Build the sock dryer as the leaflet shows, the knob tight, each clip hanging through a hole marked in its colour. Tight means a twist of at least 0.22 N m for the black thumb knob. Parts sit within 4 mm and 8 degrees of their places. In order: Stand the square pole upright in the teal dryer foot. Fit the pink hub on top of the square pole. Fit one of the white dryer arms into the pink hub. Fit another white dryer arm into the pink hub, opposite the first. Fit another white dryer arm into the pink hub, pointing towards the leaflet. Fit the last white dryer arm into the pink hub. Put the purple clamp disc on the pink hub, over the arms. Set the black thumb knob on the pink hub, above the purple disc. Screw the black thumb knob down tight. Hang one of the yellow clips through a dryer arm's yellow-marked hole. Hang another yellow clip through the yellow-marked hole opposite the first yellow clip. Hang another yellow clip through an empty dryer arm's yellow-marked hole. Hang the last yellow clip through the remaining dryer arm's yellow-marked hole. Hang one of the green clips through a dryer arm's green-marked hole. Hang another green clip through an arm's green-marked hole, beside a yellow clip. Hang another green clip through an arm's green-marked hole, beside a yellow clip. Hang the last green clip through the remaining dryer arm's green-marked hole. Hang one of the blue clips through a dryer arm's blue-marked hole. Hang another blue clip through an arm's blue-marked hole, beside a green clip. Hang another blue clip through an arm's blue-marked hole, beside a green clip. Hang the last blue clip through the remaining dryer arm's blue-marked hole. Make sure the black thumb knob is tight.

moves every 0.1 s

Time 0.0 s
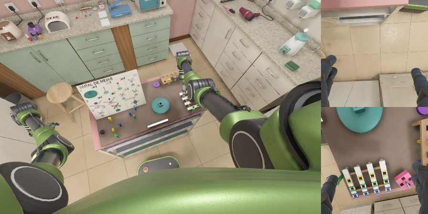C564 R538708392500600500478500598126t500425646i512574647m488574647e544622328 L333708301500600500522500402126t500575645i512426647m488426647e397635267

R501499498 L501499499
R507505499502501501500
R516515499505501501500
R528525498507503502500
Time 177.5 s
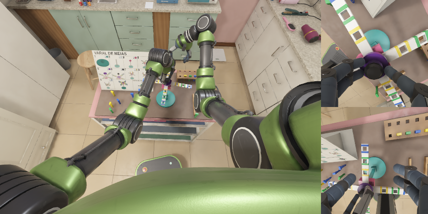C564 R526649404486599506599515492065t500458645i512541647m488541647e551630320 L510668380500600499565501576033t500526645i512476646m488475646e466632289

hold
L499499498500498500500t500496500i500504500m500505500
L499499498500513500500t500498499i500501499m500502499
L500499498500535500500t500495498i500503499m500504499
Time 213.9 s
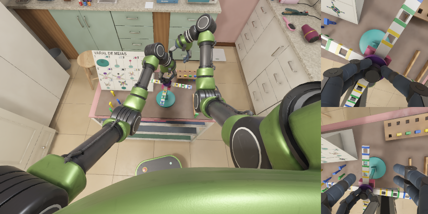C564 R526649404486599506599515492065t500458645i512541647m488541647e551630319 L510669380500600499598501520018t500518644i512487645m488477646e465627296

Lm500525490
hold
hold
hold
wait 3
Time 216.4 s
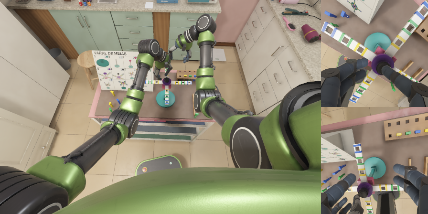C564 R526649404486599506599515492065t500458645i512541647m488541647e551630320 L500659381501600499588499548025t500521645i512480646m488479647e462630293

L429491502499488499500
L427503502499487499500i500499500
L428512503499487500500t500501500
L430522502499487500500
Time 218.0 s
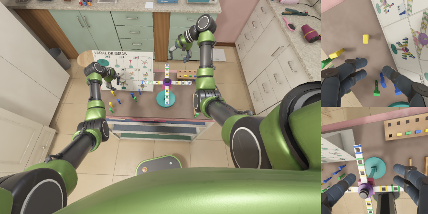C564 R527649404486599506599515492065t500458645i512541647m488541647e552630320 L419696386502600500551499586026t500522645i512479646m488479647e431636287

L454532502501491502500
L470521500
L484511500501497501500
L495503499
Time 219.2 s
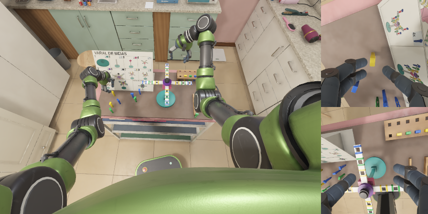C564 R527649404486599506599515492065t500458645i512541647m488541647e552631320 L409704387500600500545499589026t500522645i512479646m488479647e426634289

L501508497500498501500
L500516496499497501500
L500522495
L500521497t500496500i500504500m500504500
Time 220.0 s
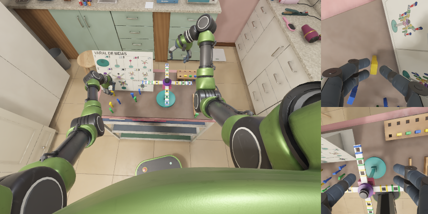C564 R527649404486599506599515492065t500458645i512541647m488541647e552630319 L409712386500600499542501591016t500517645i512484646m488484647e426633290

L500501499t500495500i500505500m500505500
Lt500495500i500505500m500505500
Lt500501500i500502500m500503500
L500498498500501500500t500497499i500502499m500503499
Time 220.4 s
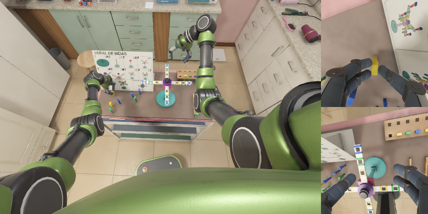C564 R527649404486599506599515492065t500458645i512541647m488541647e552631320 L409712387500600499542501591009t500515646i512488647m488488647e426632291

L500490498t500494497i500504498m500505498
L500482498t500490496i500505497m500506497
L500482499
L501488498i500506498m500506497
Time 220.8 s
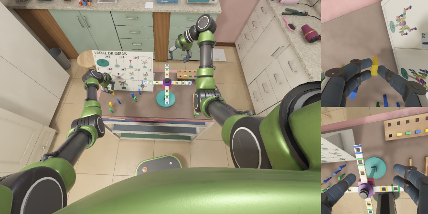C564 R527649404486599506599515492065t500458645i512541647m488541647e552630320 L409708386499600500543501590007t500513645i512488646m488488647e426633289

Li500507498
hold
hold
L515490498501505500500
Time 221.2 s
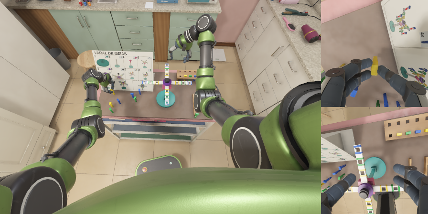C564 R527649404486599506599515492065t500458645i512541647m488541647e552630320 L409707386500600499543501590007t500513645i512488646m488488646e426634289

L531481496502510500500
L547471493502516501500
L554465490501519501500
L557461487500520501500
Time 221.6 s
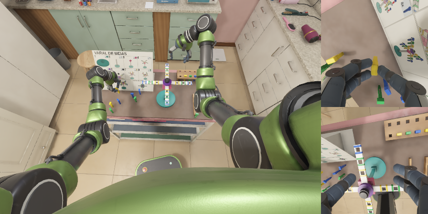C564 R527649404486599506599514492065t500458645i512541647m488541647e552631320 L423699385499600501558500582007t500513645i512488646m488488646e431638285

L556459484499521501500
L554458482498521501500
L553457481498522500500
L553457480498522500500
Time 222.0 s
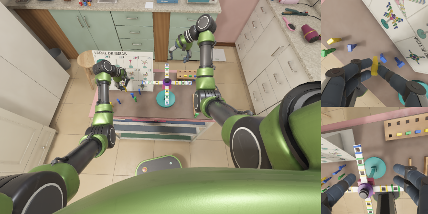C564 R527649404486599506599515492065t500458645i512541647m488541647e551630320 L440686379497600501575501566007t500513645i512488646m488488646e437640282

L554457480498522500500
L555459479498521501500
L556460480498521501500
L557462481498521500500
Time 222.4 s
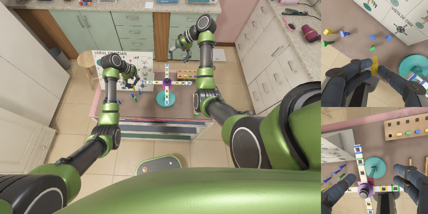C564 R527649404486599506599515492065t500458645i512541647m488541647e551630320 L458673373496600500588503547007t500513645i512488646m488488646e443641282

L558464482498522500500
L560467482499522500500
L561469483500521500500
L564472484500521500500
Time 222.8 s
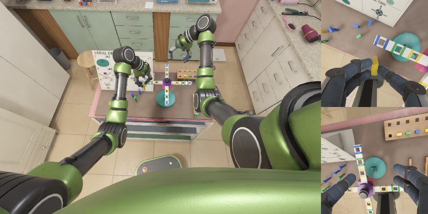C564 R527649404486599506599515492065t500458645i512541647m488541647e551630320 L477662368496600500597504524007t500513645i512488646m488488646e450639284

L565476485500520499500
L566480487500520499500
L566484487500519499500
L561488489500518499500
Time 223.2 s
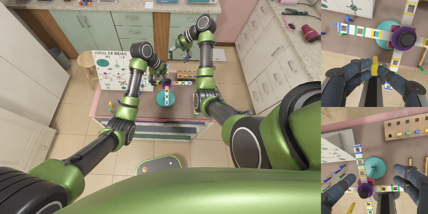C564 R526649404486599506599515492065t500458645i512541647m488541647e551630320 L498656364496600501600504503007t500513645i512488646m488488646e458636287

L552491491500515499500
L534495494500510499500
L517497496
hold
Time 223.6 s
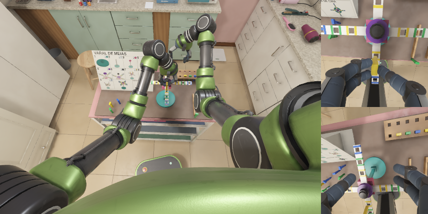C564 R526649404486599506599515492065t500458645i512541647m488541647e551630320 L509655363497600501600503492007t500513645i512488646m488488646e464633289

L500499498
hold
hold
hold
hold
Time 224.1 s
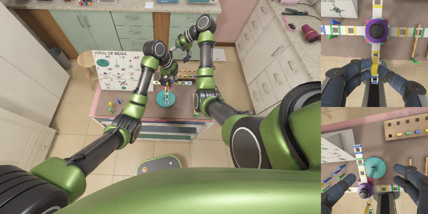C564 R526649404486599506599515492065t500458645i512541647m488541647e551630320 L509655363497600501600503492007t500513645i512488646m488488646e465633289

hold
hold
L499502498501498500500
L499504498501497500500
L499506498501497500500
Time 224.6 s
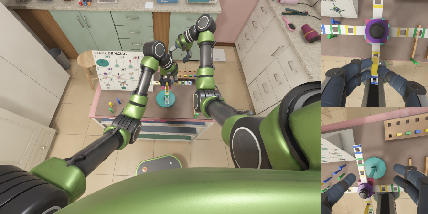C564 R526649404486599506599515492065t500458645i512541647m488541647e551630320 L509655363497600502600503493007t500513645i512488646m488488646e465633288

L500505498
L500506498
L499506498
L499507498
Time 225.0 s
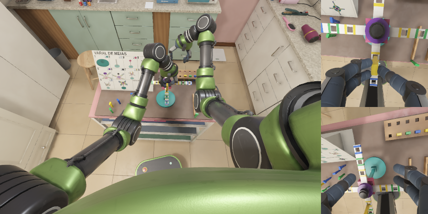C564 R526649404486599506599515492065t500458645i512541647m488541647e551630320 L509657363497600502600503495007t500513645i512488646m488488646e464634287

L499507499
hold
hold
hold
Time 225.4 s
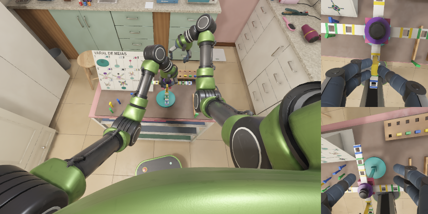C564 R526649404486599506599515492065t500458645i512541647m488541647e551630320 L509659363497600502600503494007t500513645i512488646m488488646e464634287

hold
L499508498500500501500
L499516498
L498523499499501501500
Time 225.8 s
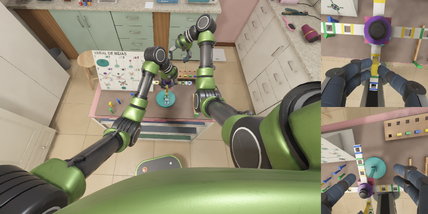C564 R526649404486599506599515492065t500458645i512541647m488541647e551630320 L509662362496600502600504495007t500513645i512488646m488488646e464635286

L497525499
L497523500500501500500
L497520499t500495498i500506498m500505498
L498513499t500498499i500502499m500502499
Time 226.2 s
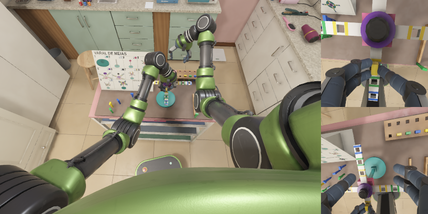C564 R526649404486599506599515492065t500458645i512541647m488541647e551630320 L509670363496600501600504493007t500513645i512488646m488488646e463636285

L499506498t500501500i500499500m500499500
Lt500502500i500498500m500498500
L499496499500501500500t500500499i500499500m500499500
L497486501502502500500t500501500i500498500m500498500
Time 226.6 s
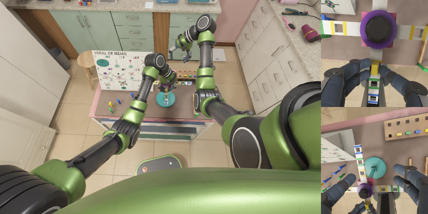C564 R526649404486599506599515492065t500458645i512541647m488541647e551630320 L509670363496600501600504493011t500515645i512486647m488487647e463636285

L492476505504505501500t500506500i500494500m500493500
L484472511508509502500t500508501i500493500m500493500
L476475518512514503500t500506501m500494500
L470480524515517505500
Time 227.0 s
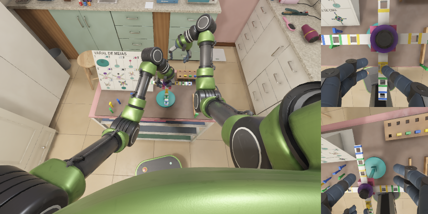C564 R526649404486599506599515492065t500458645i512541647m488541647e551630320 L504663367494599511598507483024t500521646i512480647m488480647e462635286

L466485526517518506500t500501500
L464489527517519507500
L463493527516519507500
L462496526515520508500
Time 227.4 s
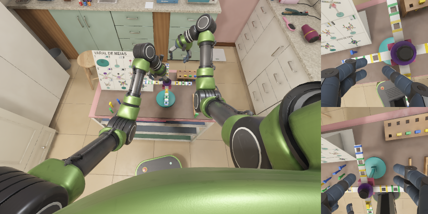C564 R526649404486599506599515492065t500458645i512541647m488541647e551630320 L493659377492595530592519466025t500522645i512479647m488479647e459635288

L462498525515520509500
L462501524514520510500
L462503523513520510500
L463506521512521511500
